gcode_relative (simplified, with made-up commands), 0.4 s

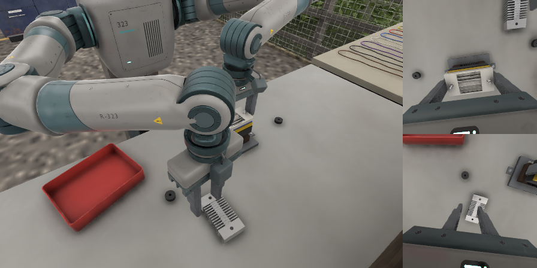R 729 -138 79, 0 0 -100, -12 99 0, 46. L 579 54 66, 0 0 -100, -2 -100 0, 110. Base. Camera 927 -278 512, -60 39 -70, 56 83 -1

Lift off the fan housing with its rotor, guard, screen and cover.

T2 G91 G1 X-0.2 Y0.6 Z43.7 A0.0 B0.0 C0.0 S99.5
